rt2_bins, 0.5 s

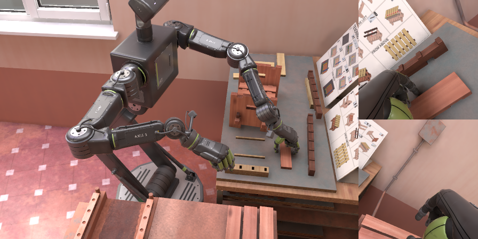R 492 -369 1041, 34 3 -94, 94 6 34, 17, tips 15 25 125, 15 69 126, 7 44 75, -10 40 66, -22 39 59. L 647 15 814, 0 0 -100, -97 -25 0, 38, tips 15 -11 124, 15 -83 125, 6 -44 74, -10 -40 66, -21 -39 60. Base. Camera 730 -1173 1972, -33 68 -65, 91 41 -4

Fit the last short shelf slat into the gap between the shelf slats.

0 128 128 128 128 128 128 210 128 128 128 128 128 128 128 128 128 128 128 128 128 128 128 128 128 128 128 128 128 187 128 122 128 128 135 128 128 128 128 128 128 128 128 128 128 128 128 128
